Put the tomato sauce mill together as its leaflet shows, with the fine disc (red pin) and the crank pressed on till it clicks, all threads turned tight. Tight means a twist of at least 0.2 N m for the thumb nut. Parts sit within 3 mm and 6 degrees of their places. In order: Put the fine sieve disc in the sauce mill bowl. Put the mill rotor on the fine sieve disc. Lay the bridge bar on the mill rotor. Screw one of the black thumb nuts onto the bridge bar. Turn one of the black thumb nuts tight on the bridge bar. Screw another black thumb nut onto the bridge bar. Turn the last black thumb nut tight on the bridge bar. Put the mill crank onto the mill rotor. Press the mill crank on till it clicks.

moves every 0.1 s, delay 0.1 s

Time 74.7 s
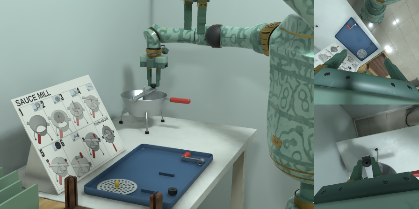C515 R493617779499600499584500446025e557558744 L524540606500600500525500403110e571500553

R499500499500554500500
R499500499500555500500
R499500499501554501500
R500500499501555501500e504497503
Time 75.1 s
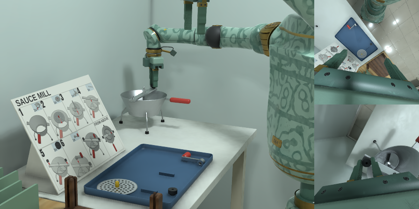C515 R493617779499600499507499400025e556559744 L524540606500600500525500403110e571500553

R500500499500551500500
R500500499500531500500
R500500499500511500500
hold
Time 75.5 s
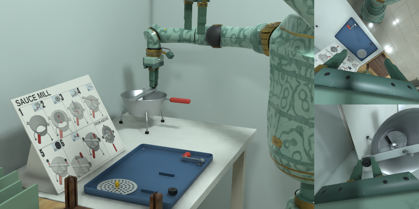C515 R493617779499600499459498409025e557558744 L524540606500600500525500403110e571500553

hold
R500500499500476500513
R500500499500453500500
R500499500500445500500
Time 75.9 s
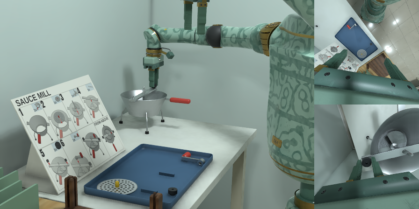C515 R492617779499600499481498402038e557558744 L524540606500600500525500403110e571500553

R501499501500444500500
R501499500500446500500
R501499500500446500500
R500500500500446500500
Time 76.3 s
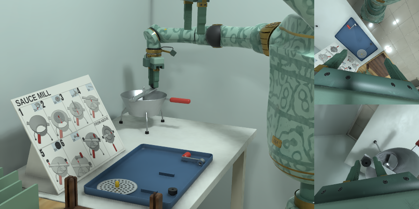C515 R492617779499600498569500428038e557558744 L524539606500600500525500403110e571500553

R500500500500446500500
R500499500501445500500
R501499500501445500500
R501499500500445500500
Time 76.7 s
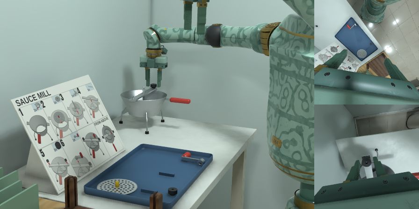C515 R492617779499600499600501492038e557557744 L524540606500600500525500403110e571500553

R500499500500446500500
R500500500500446500500
R501500500500446500500
R501499500500445500500
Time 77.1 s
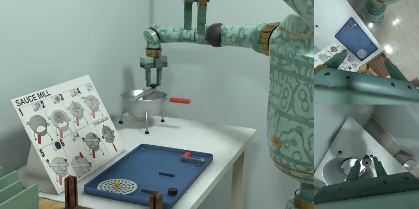C515 R492617779499600499565502576038e557557744 L524540606500600500525500403110e571500553

R500499500500446500500
R500499500500445500500
R500499500500446500500
R501499500500446500500
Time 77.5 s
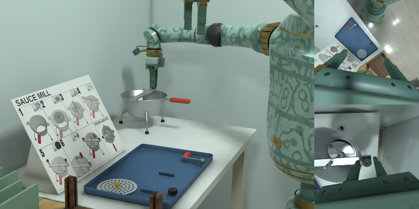C515 R492617779499600499488501599038e557557744 L524540606500600500525500403110e571500553

R501499499500445500500
R501499500500446500500
R500500500500446500500
R500500500500445499500
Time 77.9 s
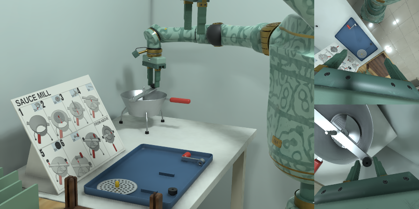C515 R492617779498600499418499557038e557557745 L524540606500600500525500403110e571500553

R501499500500450499500
R501499499500469500500
R501499499500489500500
hold
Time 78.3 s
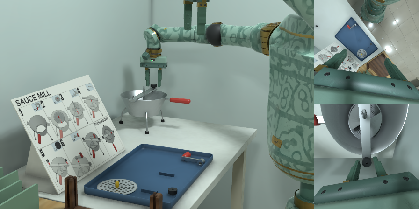C515 R492617779499600499401499512038e557556745 L524540606500600500525500403110e571500553

R500500500
hold
hold
R500499501500523500462
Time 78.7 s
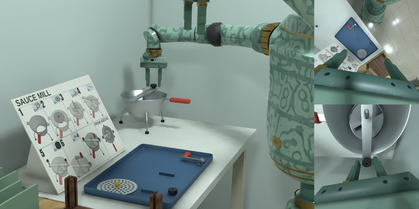C515 R492617779499600499401499512038e556556744 L524540606500600500525500403110e571500553

R500499501500546500500
R500500500500554500500
R500500500500555500500
R500500500500555500500
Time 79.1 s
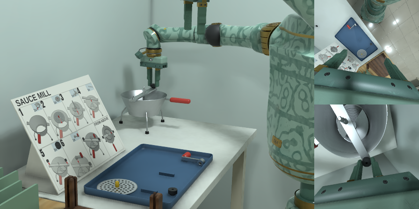C515 R492617779499600499437501578025e556557744 L524540606500600500525500403110e571500553

R500500500500554500500
R500500500500555500500
R500500500501555500500
R500500500501555500500
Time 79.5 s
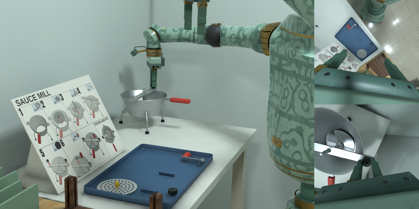C515 R492617779499600498504502600025e556557744 L524539606500600500525500403110e571500553

R500500500501555500500
R500500500501554500500
R500500500500554500500
R500500500500555500500
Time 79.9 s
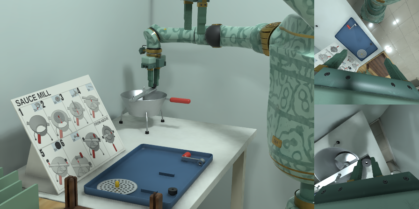C515 R492617779499600498583502556025e556558744 L524540606500600500525500403110e571500553

R500500500501555500500
R500500500500555500500
R500500500500554500500
R500500500500555500500
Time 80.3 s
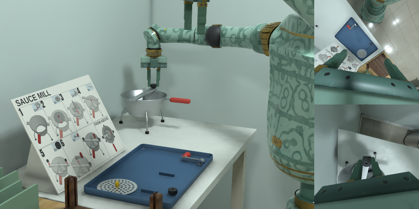C515 R492617779499600499599501485025e556558744 L524539606500600500525500403110e571500553

R500500500500554500500
R500500500500546500500e500497500
R500500500500538500500
R500500500500535500500
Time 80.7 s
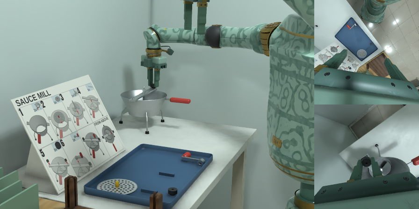C515 R492617779499600499563500422025e556558744 L524540606500600500525500403110e571500553

R500500500500534500500
R500500500500534500500
R500500500500535500500
R500500500500535500500
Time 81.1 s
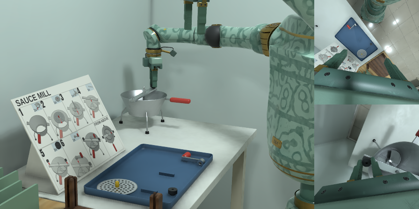C515 R492617779499600499508499400025e555558744 L524539606500600500525500403110e571500553

R500500500501533500500
R500500500501525500500
R500500500500497500500
hold
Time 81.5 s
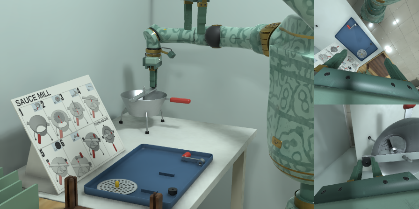C515 R492617779499600498481498402025e555558744 L524540606500600500525500403110e571500553

hold
hold
hold
R500500500500518500500
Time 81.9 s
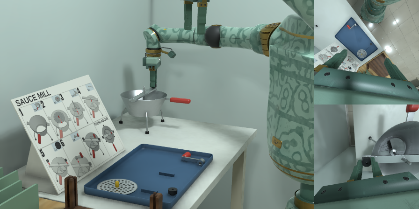C515 R492617779499600498485498401025e555558743 L524540606500600500525500403110e571500553

R500500500500533500500
R500500500500524500500
hold
hold
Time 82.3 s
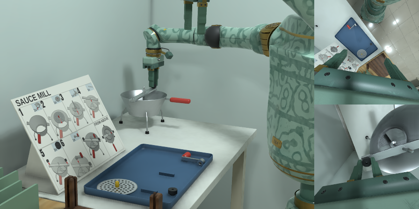C515 R492617779499600498456498410025e555559743 L524539606500600500525500403110e571500553

hold
R500500500500502500516
hold
hold
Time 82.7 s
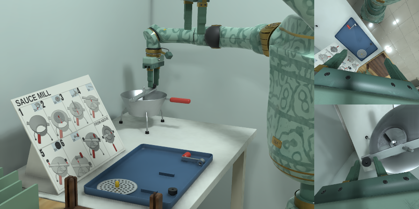C515 R492617779499600498454498411041e555559743 L524540606500600500525500403110e571500553

hold
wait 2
R501493500500500500494
R501487499500499500500
R501487495500494500500
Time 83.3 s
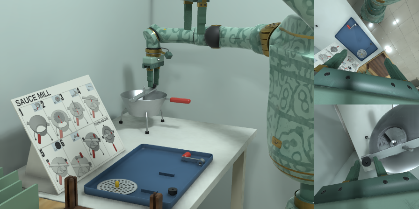C515 R492615779499600498455498411035e556558744 L524540606500600500525500403110e571500553

R500489489500488500500
R499492479500485500500
R498495467500484500500
R498497457500483500500
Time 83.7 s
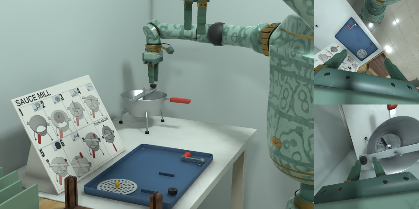C515 R492611772499600499471499404035e561556747 L524540606500600500525500403110e571500553

R499499451500483500500
R499501448499482500500
R499502449499482500500
R499502449499482500500
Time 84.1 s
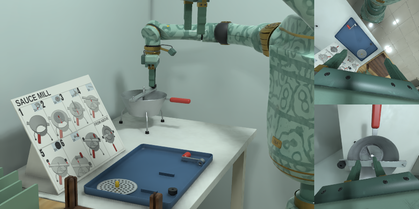C515 R492611748499600500501500400035e565556749 L524540606500600500525500403110e571500553

R500502448499483499500
R500503448499483499500
R500504448499482500500
R501504448500482500500
